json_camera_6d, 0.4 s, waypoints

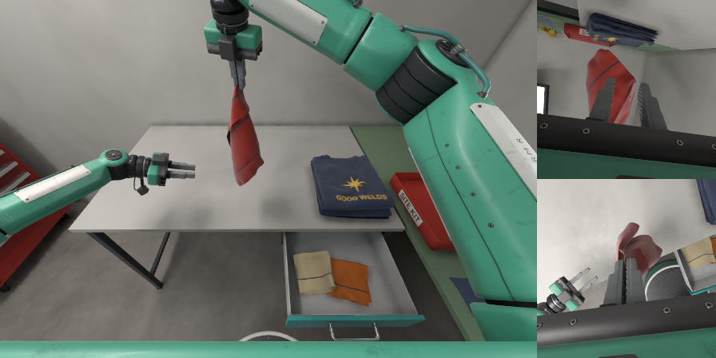R -73 -244 498, -1 51 86, 96 24 -13, 2. L -261 -26 666, 91 8 40, -24 -68 69, 29. Base. Head 0 45. Camera 1469, 0 -70 -71
{"right": {"position": [-0.073, -0.244, 0.498], "rotation": [0.272, -0.825, 0.495, 0.962, 0.236, -0.135], "gripper": 0.002}, "left": {"position": [-0.261, -0.026, 0.666], "rotation": [-0.325, 0.725, 0.608, -0.241, -0.685, 0.688], "gripper": 0.029}, "base": [0.000, 0.000, 0.000], "head": [0.001, 0.785]}

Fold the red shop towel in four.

{"right": {"position": [-0.073, -0.243, 0.495], "rotation": [0.437, -0.771, 0.463, 0.900, 0.376, -0.222], "gripper": 0.000}, "left": {"position": [-0.256, -0.026, 0.668], "rotation": [-0.294, 0.727, 0.621, -0.235, -0.685, 0.690], "gripper": 0.029}, "base": [0.000, 0.000, 0.000], "head": [0.001, 0.786]}
